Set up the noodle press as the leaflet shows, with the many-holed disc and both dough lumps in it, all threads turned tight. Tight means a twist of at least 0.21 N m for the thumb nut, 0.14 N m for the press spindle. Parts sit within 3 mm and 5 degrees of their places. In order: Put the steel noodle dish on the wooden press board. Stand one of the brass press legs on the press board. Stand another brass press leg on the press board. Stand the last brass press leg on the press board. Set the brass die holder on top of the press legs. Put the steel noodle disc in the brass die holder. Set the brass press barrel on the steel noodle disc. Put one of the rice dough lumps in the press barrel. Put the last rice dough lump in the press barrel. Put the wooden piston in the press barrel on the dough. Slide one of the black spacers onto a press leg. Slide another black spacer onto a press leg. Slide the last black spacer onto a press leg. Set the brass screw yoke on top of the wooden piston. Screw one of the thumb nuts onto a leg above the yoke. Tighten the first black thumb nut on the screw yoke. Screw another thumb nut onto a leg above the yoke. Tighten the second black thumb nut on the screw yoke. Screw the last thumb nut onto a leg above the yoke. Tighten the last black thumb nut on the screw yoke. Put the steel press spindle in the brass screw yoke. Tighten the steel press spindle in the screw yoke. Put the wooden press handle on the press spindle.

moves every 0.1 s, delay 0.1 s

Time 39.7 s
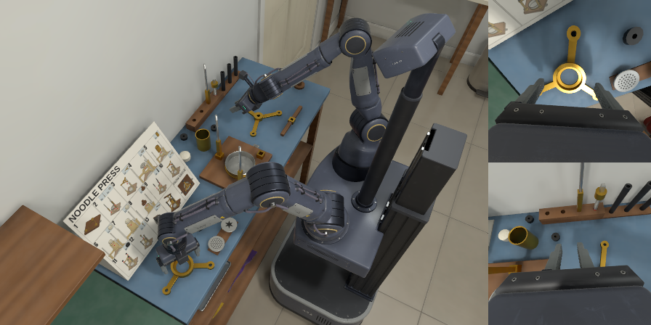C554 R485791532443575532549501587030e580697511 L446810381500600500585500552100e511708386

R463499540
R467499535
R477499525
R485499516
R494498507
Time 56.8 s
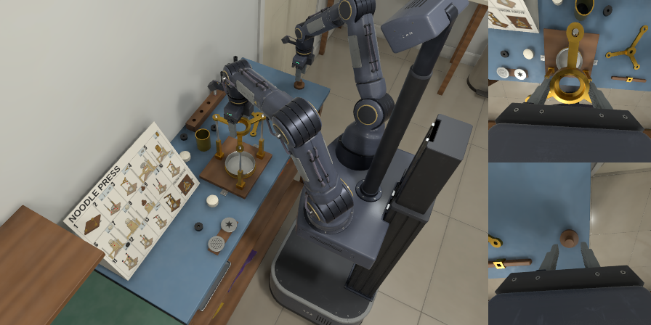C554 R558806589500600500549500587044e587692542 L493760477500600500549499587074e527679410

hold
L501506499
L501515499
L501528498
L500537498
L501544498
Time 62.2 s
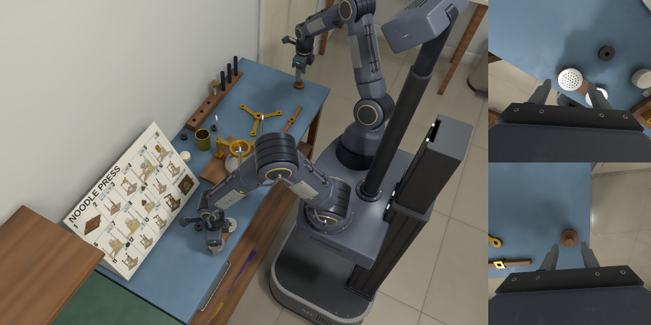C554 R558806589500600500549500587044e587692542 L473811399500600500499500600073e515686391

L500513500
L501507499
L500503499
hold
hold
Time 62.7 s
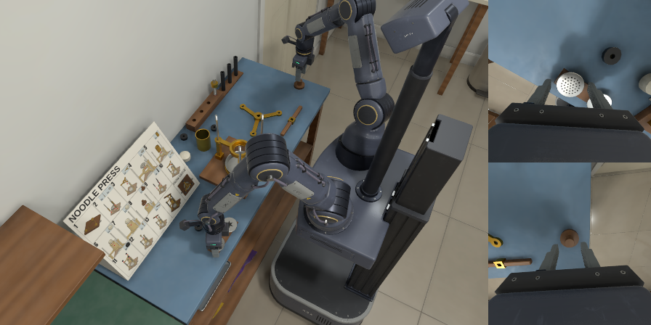C554 R558806589500600500549500587044e587692542 L473816399500600500499500600073e510689392

L501499500500500500460
L501499500500500500460
L501499500500500500460
L501499499500500500460
L501500499500500500460
L501500499500500500490
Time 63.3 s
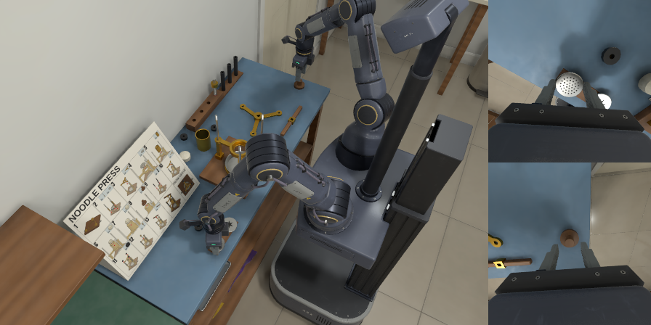C554 R558806589500600500549500587044e587692542 L473816399500600500499500600054e510689393

L501499500500500500490
L501499500500500500490
hold
hold
L500500499
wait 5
L501500501
hold
hold
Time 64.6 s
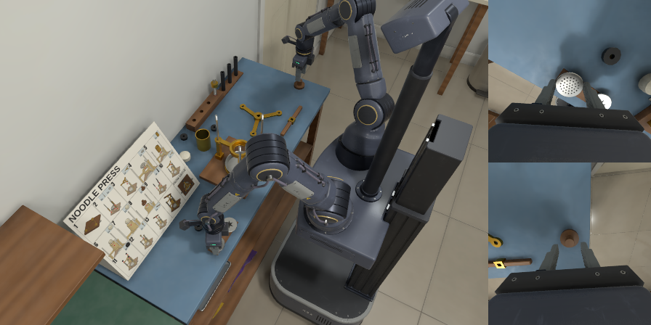C554 R558806589500600500549500587044e587692542 L473816399500600500499500600055e510689393

hold
L501496500
L500491501
L499483508500501500500
L498477518500503500500
L496473532500505500500
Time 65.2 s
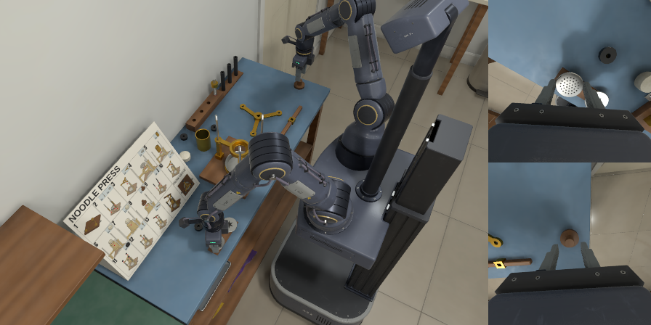C554 R558806589500600500549500587044e587692542 L473813400500600500499500600055e513688393

L495473543500506500500
L496474549500508500500
L498474553500509500500
L501475553500509500500
L503475554500510500500
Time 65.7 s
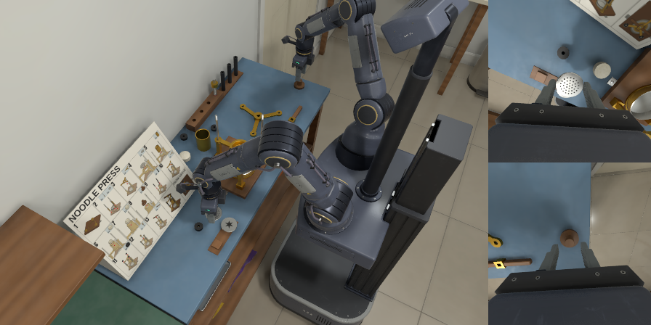C554 R558806589500600500549500587044e587692542 L471800422500600500511500599055e518684398

L507475554501510500500
L511475553501511500500
L516476550500511500500
L520476550500511500500
L524480548500510500500
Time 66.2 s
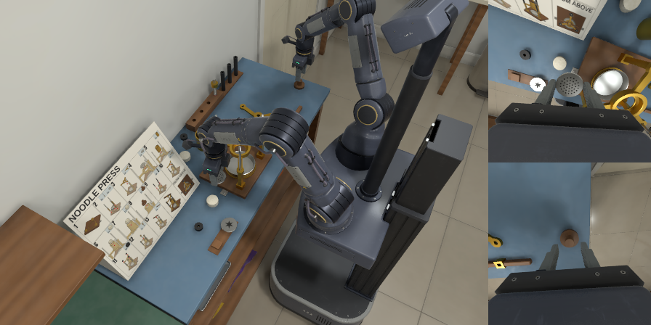C554 R558806589500600500549500587044e587692542 L476786452500600499531501595055e521682407

L529484548501511500500
L530492543501510500500
L528499536501509500500
L521504525500506500500
L514504516500504500500
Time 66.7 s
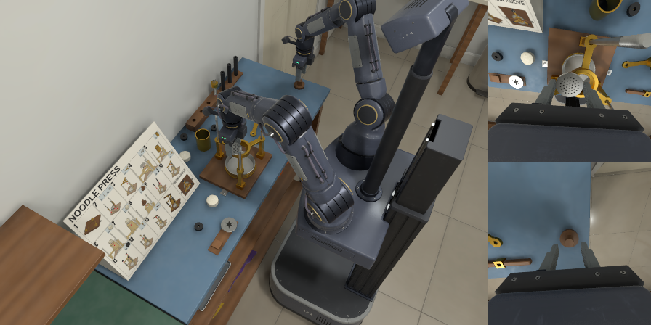C554 R558806589500600500549500587044e587692542 L489781473500600500546500589055e523682415

L508502507
hold
hold
L500500499
L500500499
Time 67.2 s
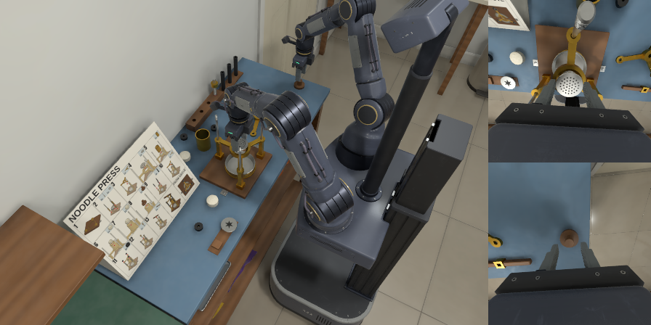C554 R558806589500600500549500587044e587692542 L493782477500600500549500587055e523682418

L500502499
L500503498
L500506498
L500508498
L500507498
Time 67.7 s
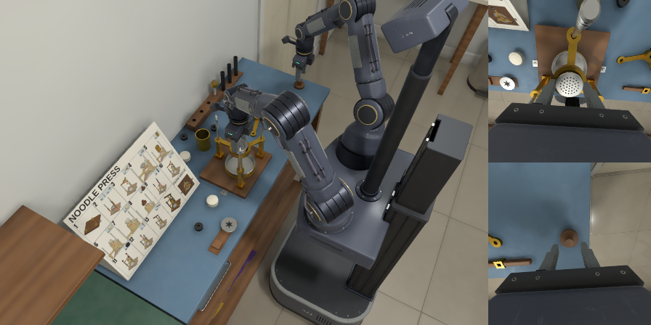C554 R558806589500600500549500587044e587692542 L493784477500600500549500587055e522682419

L500504499
hold
L501500499
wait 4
L500499498
hold
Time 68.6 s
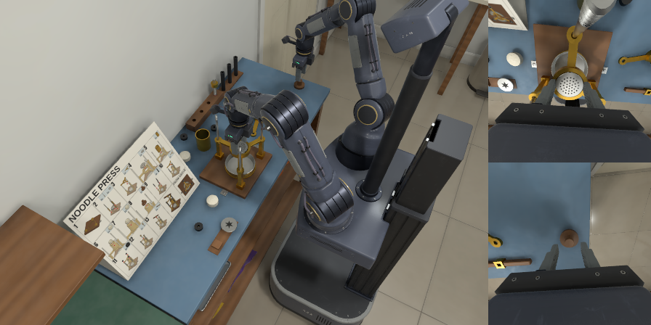C554 R558806589500600500549500587044e587692542 L493786477500600500549500587055e521683420

hold
hold
L501499499501500499512
hold
L500499499500500500500
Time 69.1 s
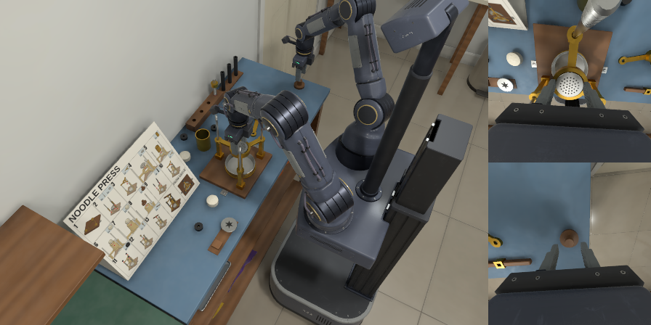C554 R558806589500600500549500587044e587692542 L492786477501600500549499587055e521683419

hold
hold
hold
L500495498
L498489498
L491481499500498500500
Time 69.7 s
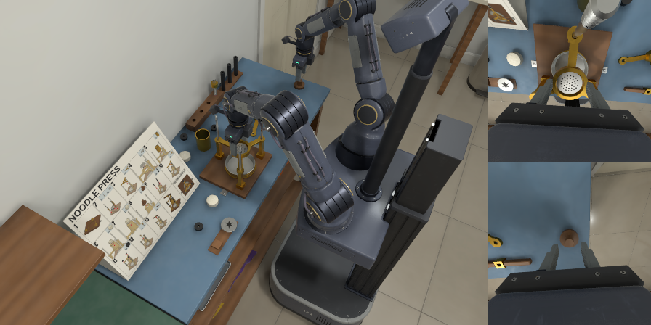C554 R558806589500600500549500587044e587692542 L492786477500600500549500587067e521683419

L482476501500497500515
L472476507500494500500
L464478515500492500500
L462486525500490500500
L463494533500490500500
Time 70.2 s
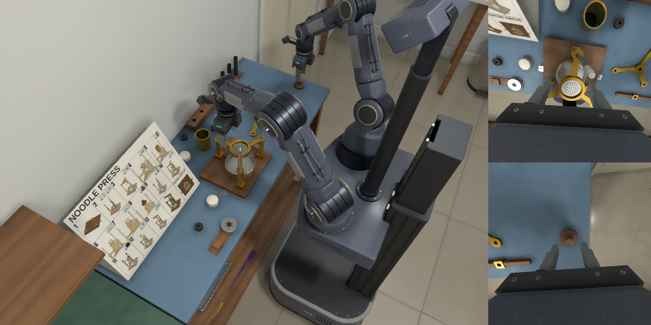C554 R558806589500600500549500587044e587692542 L481775480501600500542500591079e520684420

L466506538501491501500
L470516537501493501500
L474529530500495501500
L477538524500496500500
L480543518501497500500
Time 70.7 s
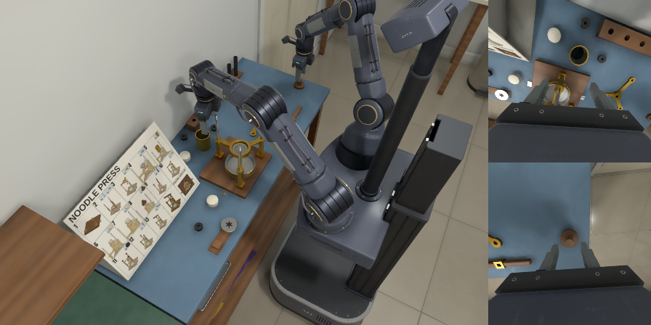C554 R558806589500600500549500587044e587692542 L464780498501600500528500596082e510697439

L484540514501498501500
L490530508
L494519505501499501500
L497508502
hold
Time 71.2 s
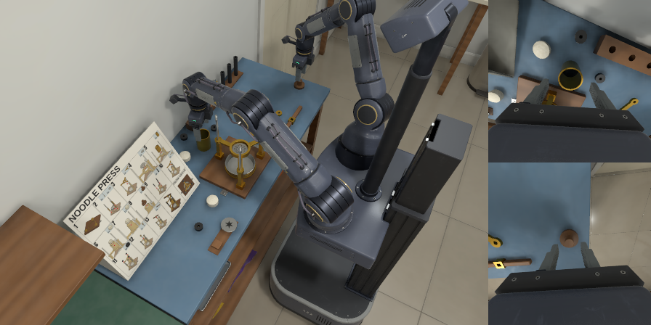C554 R558806589500600500549500587044e587692542 L457797505500600500525500597082e503710448

L500499498500500500500
hold
hold
L501507499
L501516499
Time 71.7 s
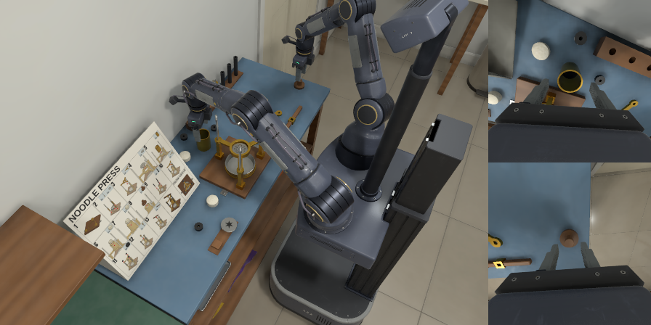C554 R558806589500600500549500587044e587692542 L457798506500600500524500597082e503710448

L501527499
L500531499
L501527498
L501516499
L501505499
